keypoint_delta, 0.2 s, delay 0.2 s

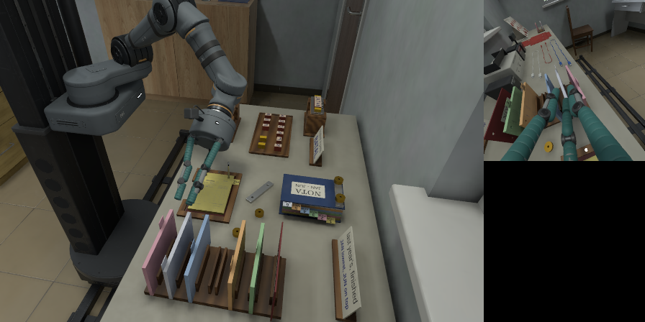R -110 497 500, -28 48 -83, -92 -38 9, 21. Base. Camera 655, 1 62 78, 100 -2 0

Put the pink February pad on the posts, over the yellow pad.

R438489438531480487526509494 B500500500
